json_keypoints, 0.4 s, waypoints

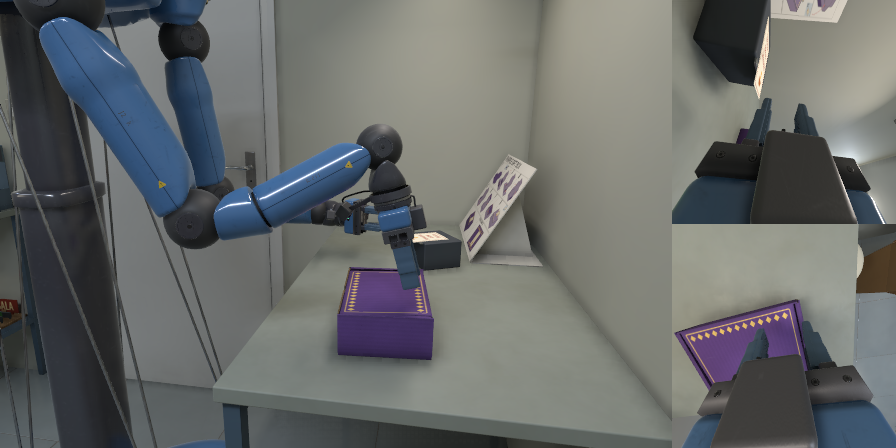R 589 -137 139, 26 -5 -97, -9 -100 2, 50. L 560 346 121, 91 -42 0, 1 0 100, 35. Base. Camera 528 -884 412, -9 97 -24, 100 9 0
{"right": {"points": [558.0, -131.2, 254.7, 592.1, -101.8, 138.1, 585.6, -171.5, 139.7]}, "left": {"points": [450.6, 396.0, 121.0, 559.9, 346.3, 148.2, 559.6, 346.0, 93.2]}, "base": [0.0, 0.0, 0.000]}

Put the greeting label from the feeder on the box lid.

{"right": {"points": [558.5, -130.7, 254.5, 592.5, -101.4, 137.8, 586.0, -171.2, 139.4]}, "left": {"points": [486.8, 381.7, 75.5, 595.5, 331.0, 85.9, 595.5, 330.8, 65.7]}}
